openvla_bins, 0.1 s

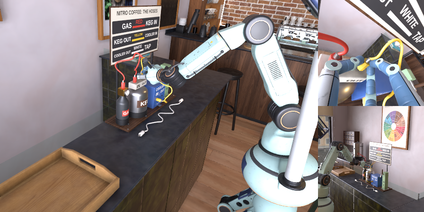R -76 -166 1145, -58 -18 80, 80 -34 50, 7, tips 0 -24 146, 5 2 147, -5 2 147. Base. Camera 1538, 9 -88 -46

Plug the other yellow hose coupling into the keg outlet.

127 130 129 128 128 128 46 128 128 128 128 128 128 128 128 128 128 128 128
